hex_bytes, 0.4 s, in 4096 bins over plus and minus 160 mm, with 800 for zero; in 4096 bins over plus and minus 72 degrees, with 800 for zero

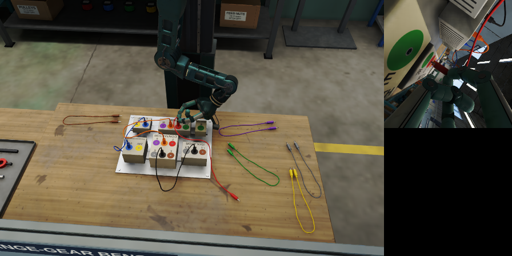R -49 940 815, -90 22 -38, -18 -97 -13, 13, tips 0 29 105, 7 4 148, -6 4 148. Base. Camera 1866, 0 77 63, 100 0 0

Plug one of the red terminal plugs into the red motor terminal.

8017BC80D800800800FF3800800800800800800800800800800800800
